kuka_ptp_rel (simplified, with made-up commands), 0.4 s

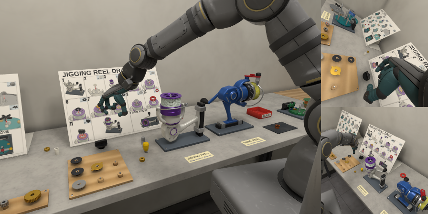R joints -39 30 6 89 13 25 -20, 429 408 151, -3 2 -100, 58 81 0, 25, tips 13 14 91, 13 65 92, 5 36 62. Torso joints 528. Base. Camera -198 400 390, 92 -22 -33, -23 -97 -1

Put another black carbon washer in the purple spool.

PTP_REL {A1 -12.89, A2 16.16, A3 -7.80, A4 -16.73, A5 -4.43, A6 -0.04, A7 13.89}
